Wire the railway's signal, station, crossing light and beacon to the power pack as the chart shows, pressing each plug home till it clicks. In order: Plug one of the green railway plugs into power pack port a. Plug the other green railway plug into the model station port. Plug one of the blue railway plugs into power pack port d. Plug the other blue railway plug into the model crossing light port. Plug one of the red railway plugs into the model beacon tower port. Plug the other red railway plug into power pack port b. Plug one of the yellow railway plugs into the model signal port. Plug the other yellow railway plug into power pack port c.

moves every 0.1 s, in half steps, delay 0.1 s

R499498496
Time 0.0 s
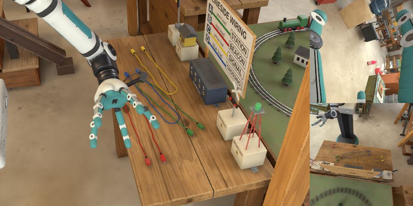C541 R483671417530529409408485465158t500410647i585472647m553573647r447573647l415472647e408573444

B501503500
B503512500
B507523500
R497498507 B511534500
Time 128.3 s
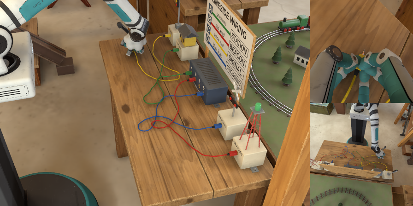C541 R474744634481578559598520505007t500489640i505498636m507508639r498513640l489490641e434618553

R499462496
R500460498
R498466499
R498480499
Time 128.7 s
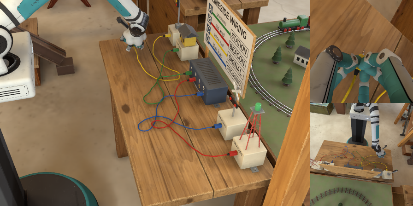C541 R474737634481578559598520505007t500489640i505498636m507508639r498513640l489490641e433612551

hold
hold
R505486485494510499500
R513474466487520497500
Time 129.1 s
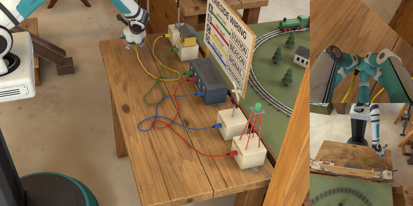C541 R474735634482579559598520504007t500489640i505498636m507508639r498513640l489490641e432610550

R523472439483530496500
R534478416479540497500
R545484401478546495500
R547490395480548494500
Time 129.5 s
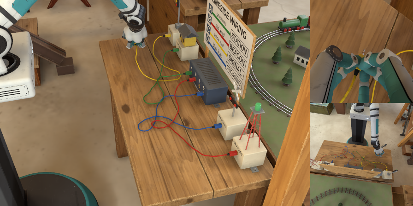C541 R481730619498587550596516476007t500489640i505498636m507508639r498513640l489490641e429599544

R549496392482548494500
R549500394486548493500
R551502394489550490500
R553504393491550488500
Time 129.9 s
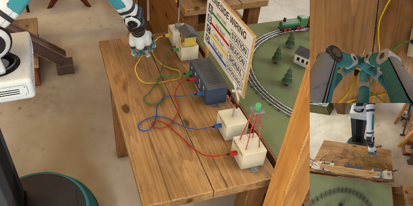C541 R493730596518591537581507442007t500489640i505498636m507508639r498513640l489490641e428593536

R556506395495550487500
R556510395499552486500
R558514396502552483500
R559516400506552480500
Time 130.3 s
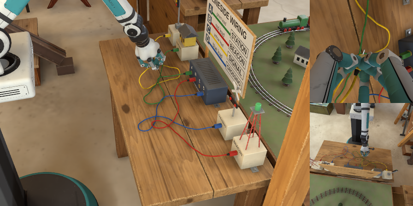C541 R507732573539589524554499416007t500489640i505498636m507508639r498513640l489490641e431593530

R553520412508546480500
R547518429512540479500
R548518440515538478500
R555520446523538476500
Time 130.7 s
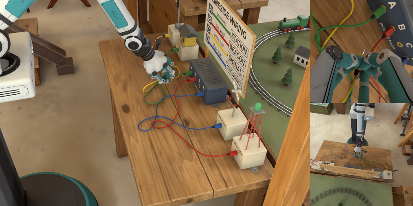C541 R519735556558580514523501403007t500489640i505498636m507508639r498513640l489490641e437597527

R560520457529536475500
R556518475529528477500
R547514491526518480500
R537506500519510483500
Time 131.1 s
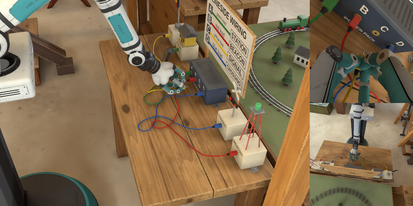C541 R532739549573567514501519402007t500489640i505498636m507508639r498513640l489490641e444607525

R523502503510506489500t500516489i482506485m485480481r512474478l525517477
R511498502i482506486
hold
R500498498i482507485m484480481l526517477
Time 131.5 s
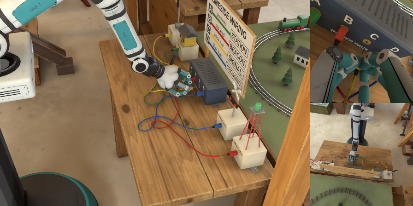C541 R537739550578561515499526403007t500489640i504498637m506507639r498513641l489490641e446609525

Rt500517488m484480480r512473477
R501498498
R508498500503498493500i481507484m484479479l526517476
R513498503504496491500r513473476
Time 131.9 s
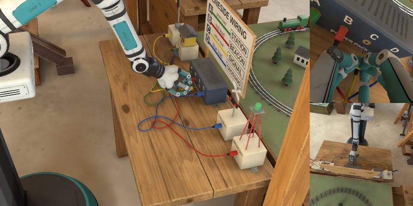C541 R537739550578560516499526403007t500489640i504498637m506508640r498513641l489490642e446610525

R513498503
R511498502500498498500
R510498500500500498500
R508498500
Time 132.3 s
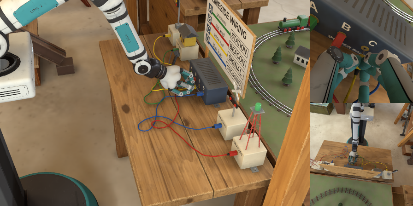C541 R540739551580558518502527404007t500489640i504498637m506508640r498513641l489490642e447612525

R506496501t500517488
R506498499501500498500r513472476
R503500497503500487500
R501500498507500476500t500518488
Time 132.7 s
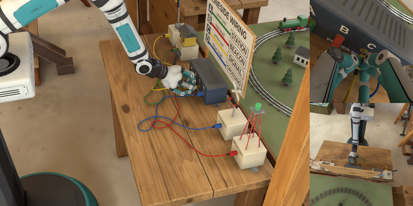C541 R541739551581556518503527404007t500489641i504498637m506508640r498513641l489490642e448614525

R500500498507500470500l527517475
R500498498508500472500t500518487i481507483
R500498498506500482500i480507483m483478478r513472475
R501496498
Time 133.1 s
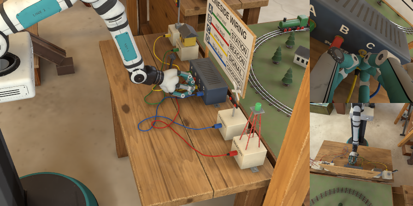C541 R541740551590539521508531405007t500490641i504498637m507508640r498513642l489491642e451620526

hold
Rl528517475
Rr513471475
R506498499t500519486
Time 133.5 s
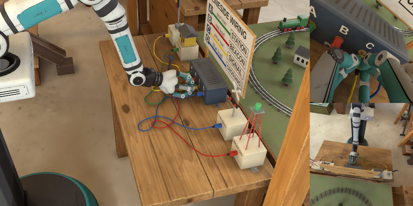C541 R541739551590538521509532406007t500490641i503499638m507507640r498513642l489491642e451620526

R508498500i480507482
R513498501
R513498501l528517474
R515498501
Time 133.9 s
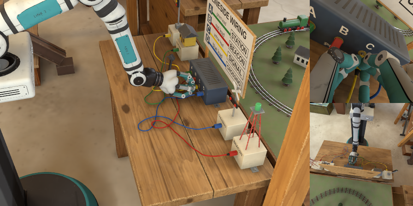C541 R542740551590537521509532406007t500490641i503499637m507508640r498513642l490491642e451621526

R517498502
R519498502
R521498503
R523498503
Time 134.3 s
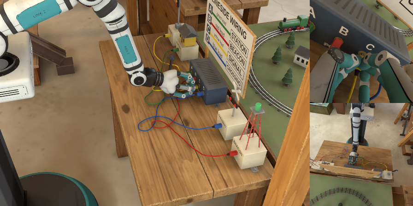C541 R542740551590538521509532405007t500490641i503499637m507508640r498513642l490491642e451621526

R523498503
R523498503
R523498503
R521498503
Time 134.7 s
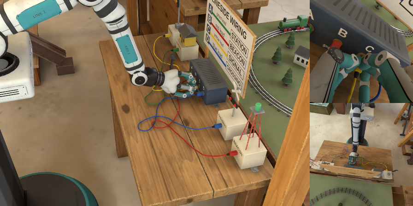C541 R543739552590538521509532405006t500490641i503499637m507507640r498513642l490491642e451621526

hold
hold
hold
R515496503
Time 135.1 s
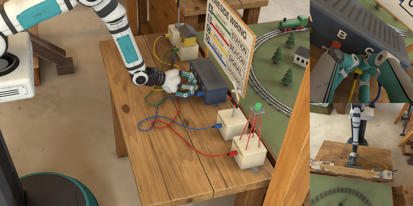C541 R544739552590538521509531405007t500490641i503499637m507507640r499513642l490491642e451622526

hold
R515496501
R515496501
R517496502
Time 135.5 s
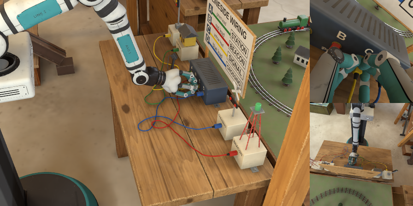C541 R544739552590538521509531405007t500490641i503499637m507507640r499513642l490491642e451621526

R517496502
R513498501
R515498501
hold
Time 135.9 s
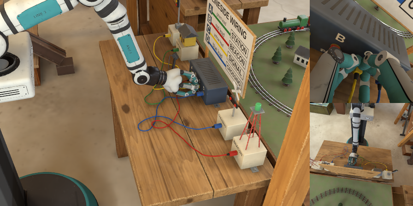C541 R545739552590538521509532405007t500490641i503499637m507507640r499513642l490491642e451622526

hold
R506498499t500517488i483506485m483479480r511473478l525516478
R498498499t500516489i484505486m484481481r511474479l525514479
R493498497t500510494i491503493m488487489r507480487l518511487
R491496496t500498501i505499503m498499500r498493498l503505498
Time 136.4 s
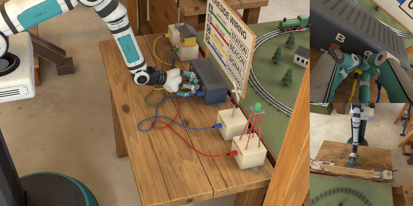C541 R545739552590537521509532406007t500489641i503499637m507507641r499513642l490491642e451621526

R491492496t500488504i519494508m506511505r489506504l490500503
R488490494t500490504i516495508m505510505r489505504l491501503
R487488495t500490503i517495507m505511504r488509504l488500503
R487486495t500496502i507498503m503505502r490505503l490502503
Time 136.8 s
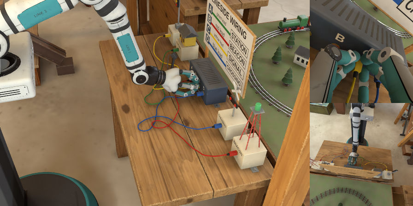C541 R543737552591537521509532406025t500479646i517494645m512516645r490518646l482490645e450619526

R484484493t500495501i507498501m504505501r490506501l488502502
R480478492t500498500i503500500m501502500r494502500l493502501
R473468492500498502500t500495500i505499500m503504500r498502499l496500500
R465458490t500493500i507498500m504505500r500503499l497498499
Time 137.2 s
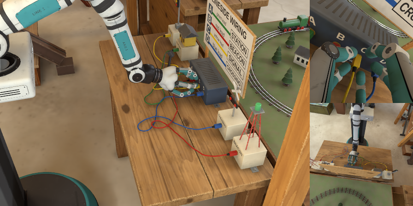C541 R539733551590537521509532406039t500474647i524492646m515521647r480523647l471493648e448613525

R449442485t500490500i509497500m506508500r499506499l495496499
R436426482500502500500t500489500i511496500m507509500r496508500l492496499
R430418479t500489500i511496500m507510500r494509500l490496500
R428420480
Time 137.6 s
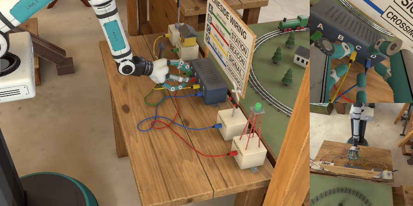C541 R530722548590538521509532406053t500465647i532490646m520527647r480528646l467490647e442602524

R438430482i505498500
R451444485
R466462487500500498500
R477474491
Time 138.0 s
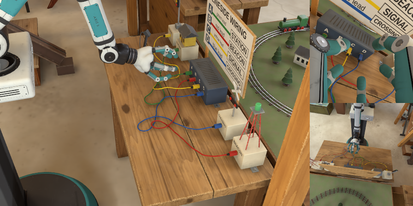C541 R516707545590538521508532406069t500457647i540487646m525534647r475534646l459487647e429587520

hold
hold
R500498498
hold
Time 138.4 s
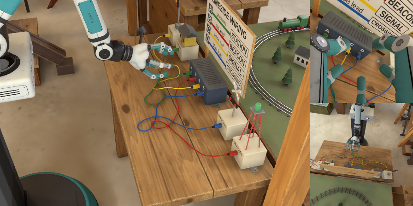C541 R513704544590537521509531405069t500457647i541486646m525535647r475534646l459487647e426584519

hold
hold
hold
hold
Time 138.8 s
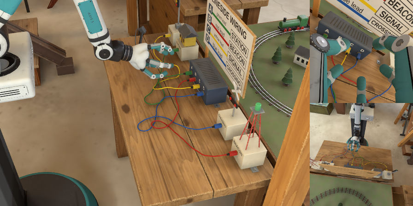C541 R513704544590537521509531405069t500457647i541486646m525535647r475534646l459487647e426584519

hold
hold
hold
hold
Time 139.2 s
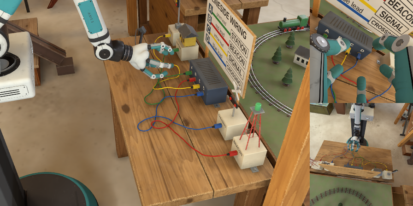C541 R513704544590537521509531405069t500457647i541486646m525535647r475534646l459487647e426584519

done
